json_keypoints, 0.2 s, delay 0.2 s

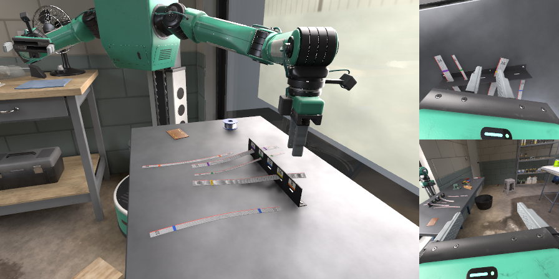R 511 -65 1110, 60 79 -10, 80 -60 9, 110. L 454 826 930, 0 -1 -100, 89 45 -1, 30. Camera 984 911 1173, -79 -46 -41, -50 87 -1
{"right": {"points": [438.9, -159.5, 1122.2, 459.6, -25.8, 1104.3, 563.2, -103.6, 1115.9]}, "left": {"points": [453.8, 827.4, 1049.8, 476.2, 837.2, 929.7, 431.6, 814.5, 930.0]}}

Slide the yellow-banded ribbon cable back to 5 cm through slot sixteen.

{"right": {"points": [439.6, -159.9, 1121.9, 460.5, -26.2, 1104.2, 564.0, -104.0, 1115.8]}, "left": {"points": [484.8, 838.2, 1040.0, 507.1, 846.8, 919.7, 460.8, 828.0, 920.2]}}
